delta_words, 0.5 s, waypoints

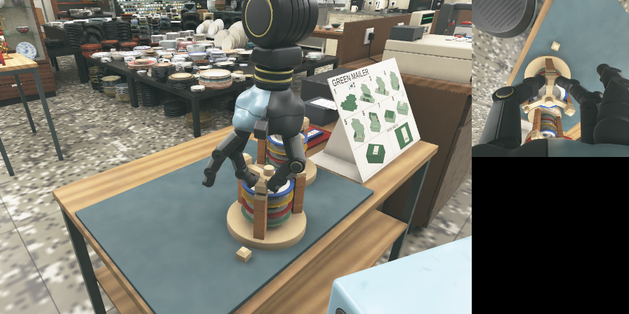R 48 311 499, -5 100 2, -96 -5 28, 19, tips 0 -22 175, 30 94 176, 0 21 178, -30 103 174. Camera 480, 0 47 88, 100 0 0

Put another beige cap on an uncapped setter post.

R down 7 tipaway 0 open 13t500492500i500517491m500506500r500512492
